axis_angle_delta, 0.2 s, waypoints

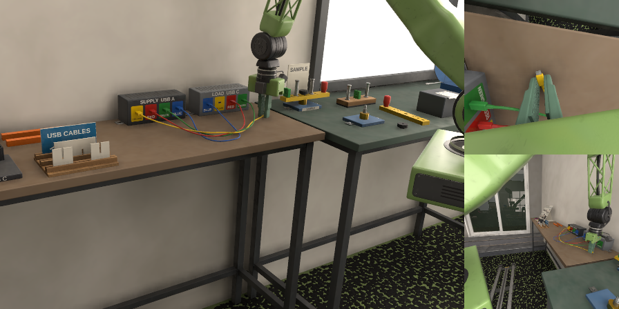R 728 -156 -4, 0 0 -100, -100 7 0, 11. Base. Camera 24 1379 490, 44 -83 -35, -87 -49 5

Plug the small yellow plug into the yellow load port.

position: 0.4 0.2 2.0; rotation: 0.00 0.00 1.00 1.5; gripper: 0.0
base: 0.0 0.0 0.0
